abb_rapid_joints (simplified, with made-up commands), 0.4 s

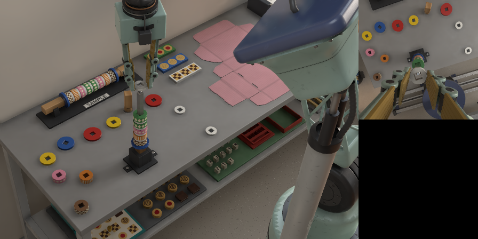R joints -11 20 120 0 41 36, 620 113 351, 0 0 -100, -43 -90 0, 37. Torso joints 151. Base. Camera -367 886 1463, 51 -48 -71, -65 -76 4
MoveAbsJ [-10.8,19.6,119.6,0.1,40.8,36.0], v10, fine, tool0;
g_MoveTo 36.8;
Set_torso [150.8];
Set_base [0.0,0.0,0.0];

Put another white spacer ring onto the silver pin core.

MoveAbsJ [-10.8,21.4,120.9,0.1,37.7,36.0], v80, fine, tool0;
g_MoveTo 31.0;
Set_base [0.0,0.1,0.0];
